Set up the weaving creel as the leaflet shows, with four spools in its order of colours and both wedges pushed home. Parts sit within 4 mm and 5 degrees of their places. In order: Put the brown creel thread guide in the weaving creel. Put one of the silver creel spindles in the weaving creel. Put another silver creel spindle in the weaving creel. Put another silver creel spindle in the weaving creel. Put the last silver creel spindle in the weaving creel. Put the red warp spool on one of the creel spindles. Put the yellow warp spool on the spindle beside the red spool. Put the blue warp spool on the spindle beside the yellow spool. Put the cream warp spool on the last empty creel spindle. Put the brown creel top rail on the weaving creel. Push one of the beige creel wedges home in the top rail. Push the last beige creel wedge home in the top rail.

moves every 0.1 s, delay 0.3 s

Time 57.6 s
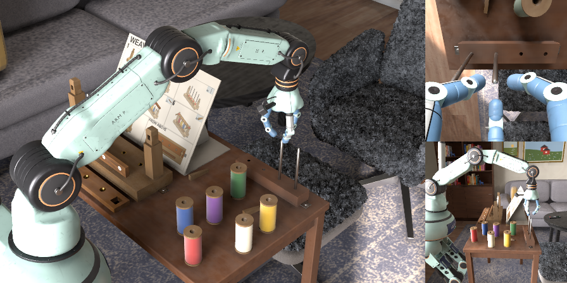C536 R543764624500600500477500597030t500477647i520512646m480511647e475678576

R500514499
R500521499
R500526500
R500526500
R500524500
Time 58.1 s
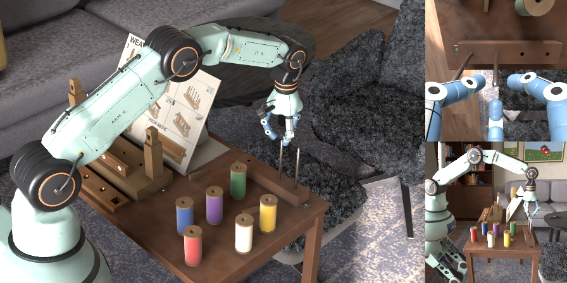C536 R543767624501600501477500597030t500477647i520512646m480511647e475678576

R500517500
R500511500
R500505500
R500502500
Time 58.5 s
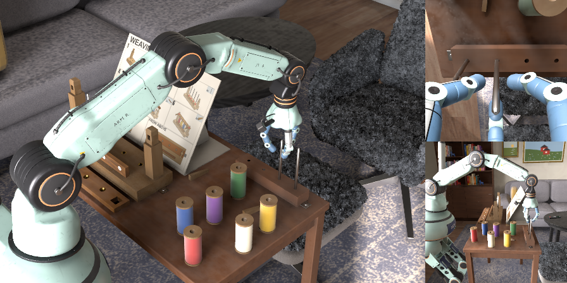C536 R543778624501600501477500597030t500477647i520512646m480511647e477683577

hold
hold
Rt500509500i494496501m507497501
Rt500508502m506497501
